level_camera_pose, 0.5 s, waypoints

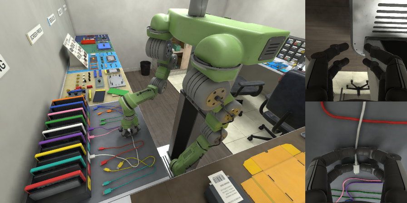R -106 674 518, -2 100 3, -88 0 -48, 0, tips 18 -7 132, 18 7 132, -18 15 131, -18 -14 131. L 239 1033 398, 25 96 9, -35 0 94, 30, tips 18 23 147, 18 -23 147, -18 -23 147, -18 23 147. Base. Camera 1495, 3 63 78, 100 -4 0
R474668379498600503412500452000t500500500i500500500m500500500r500500500 L560758350525596509465500594030t500500500i500500500m500500500r500500500 B500500500

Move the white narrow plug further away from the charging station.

R474669380498600504412500452000t500517485i500473476m500472481r500527481 Lt500500499r500500501
